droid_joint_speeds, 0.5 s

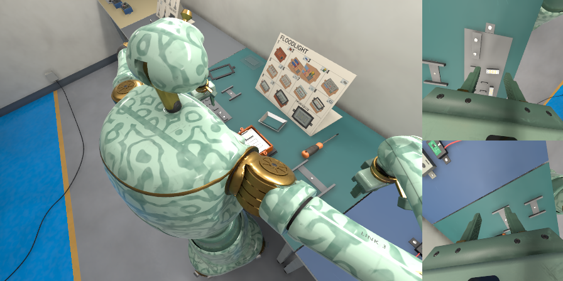R joints 60 99 -63 129 117 -95 3, 307 -428 190, 0 1 -100, -84 54 0, 52. L joints 93 64 -112 124 98 -83 -23, 371 283 92, 1 0 -100, -94 35 -1, 52. Torso joints 345. Base. Camera -97 -331 855, 34 49 -81, 65 -74 -18

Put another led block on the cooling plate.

[0.00, 0.00, 0.00, 0.00, 0.00, 0.00, 0.00, 0.53, -0.24, 0.02, -0.03, -0.22, -0.24, 0.27, 0.04, 0.52, 0.000, 0.000, 0.000, 0.000]
